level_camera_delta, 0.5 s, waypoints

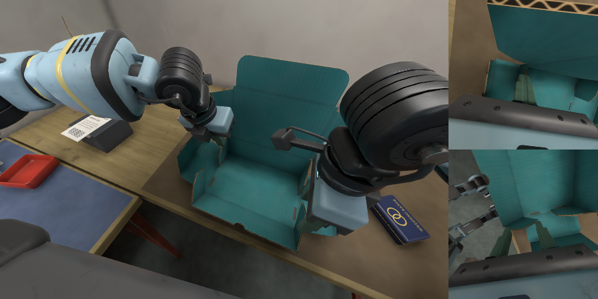R 150 295 115, 0 100 0, 40 0 91, 50. L -9 314 309, 29 92 25, 90 -18 -40, 0. Base. Head 13 48. Camera 395, 0 75 67, 100 0 0

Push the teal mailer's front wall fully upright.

R515511531499500500500 L500506502500500501501 B499500500 E500500
